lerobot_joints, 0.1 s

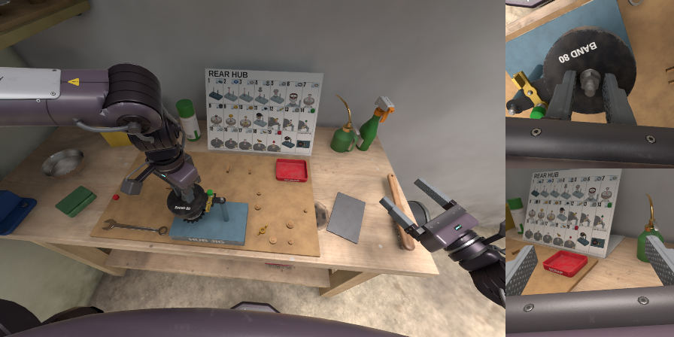R joints 38 107 -100 124 53 23 -109, 414 -334 214, 86 51 0, 51 -86 0, 110. L joints 127 49 -122 126 -74 17 134, 390 199 183, 0 1 -100, 49 87 1, 27. Torso joints 797. Base. Camera 130 4 623, 63 5 -78, 8 -100 0
{"right_j1.pos": 37.7, "right_j2.pos": 106.6, "right_j3.pos": -100.3, "right_j4.pos": 124.3, "right_j5.pos": 53.4, "right_j6.pos": 23.4, "right_j7.pos": -108.7, "right_grip.pos": 100, "left_j1.pos": 126.7, "left_j2.pos": 48.8, "left_j3.pos": -122.3, "left_j4.pos": 125.8, "left_j5.pos": -74.2, "left_j6.pos": 16.9, "left_j7.pos": 133.5, "left_grip.pos": 25, "t1.pos": 796.9, "forward.pos": 0.0, "left.pos": 0.0, "turn_left.pos": 0.0}

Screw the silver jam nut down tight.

{"right_j1.pos": 37.7, "right_j2.pos": 106.6, "right_j3.pos": -100.3, "right_j4.pos": 124.4, "right_j5.pos": 53.4, "right_j6.pos": 23.4, "right_j7.pos": -108.7, "right_grip.pos": 100, "left_j1.pos": 126.6, "left_j2.pos": 48.8, "left_j3.pos": -122.2, "left_j4.pos": 125.6, "left_j5.pos": -74.2, "left_j6.pos": 16.9, "left_j7.pos": 134.2, "left_grip.pos": 9, "t1.pos": 796.9, "forward.pos": -0.1, "left.pos": 0.0, "turn_left.pos": 0.0}
